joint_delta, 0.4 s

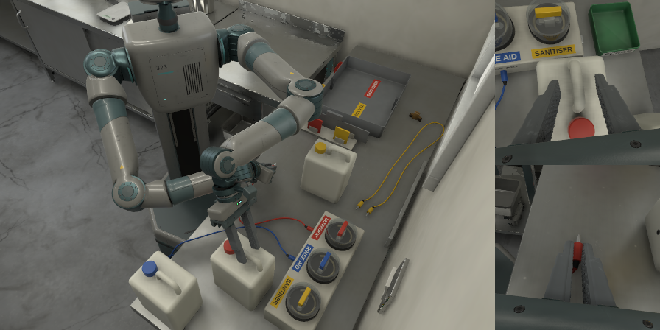R joints 62 6 -83 96 -84 58 -46, 395 244 862, -43 63 -65, 83 56 0, 12. L joints 97 10 -90 78 -114 87 104, 780 6 1047, 49 10 -87, 53 -82 21, 48. Torso joints 693. Base. Camera 1197 -151 1899, -62 23 -75, 35 94 0

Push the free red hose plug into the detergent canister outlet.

R495631511622375420697489 L492498494490490488493452 B500500500
